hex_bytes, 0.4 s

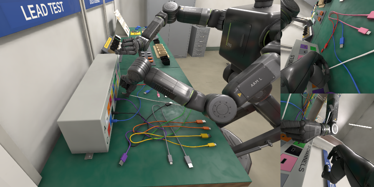R -114 219 649, -88 -1 -48, 47 -23 -85, 10, tips 18 29 106, 17 65 108, 6 44 74, -10 40 66, -21 39 60. L -76 414 596, -41 91 -2, 4 0 -100, 0, tips 18 -40 107, 19 -51 109, 7 -46 62, -10 -44 55, -22 -42 50. Base. Camera 431, -1 56 83, 100 2 0

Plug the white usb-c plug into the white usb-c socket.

802804803800800800E5880080080080080080080080080080080080080080080081B7FF873800800800FFF800800800800800800800800800800800800800800800800800800
